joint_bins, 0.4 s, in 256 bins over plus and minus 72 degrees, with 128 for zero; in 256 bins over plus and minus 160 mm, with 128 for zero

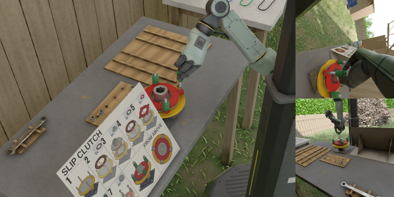R joints -57 -7 142 48 -106 -92, 134 359 197, 15 54 -83, -96 29 1, 8, tips 19 37 149, 21 74 150, 8 54 76, -13 51 67. Torso joints 696. Base. Camera -979 540 1149, 72 -3 -69, -11 -99 -6

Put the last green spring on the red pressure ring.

129 119 120 127 141 114 0 128 128 128 128 128 128 128 128 128 128 128 128 128 128 128 128
